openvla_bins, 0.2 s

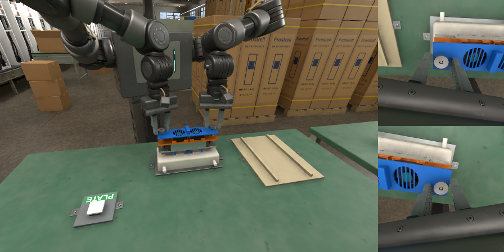R -98 11 616, -2 88 48, -83 25 -49, 33. L 89 -5 650, -2 87 48, -100 -1 -3, 35. Base. Camera 472, 2 -88 -48

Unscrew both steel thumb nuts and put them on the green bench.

128 129 128 128 142 136 87 128 129 128 127 143 136 81 128 128 128
